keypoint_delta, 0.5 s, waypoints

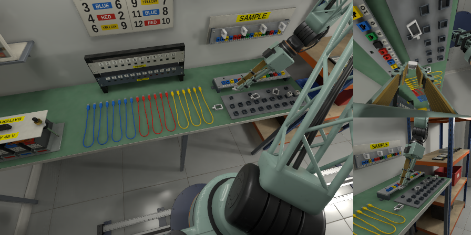R 364 634 632, -54 84 -4, -17 -15 -97, 31. Base. Camera 1579, 0 84 55, 100 0 0

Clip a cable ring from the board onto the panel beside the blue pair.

R405469560618534441633528456 B500500500
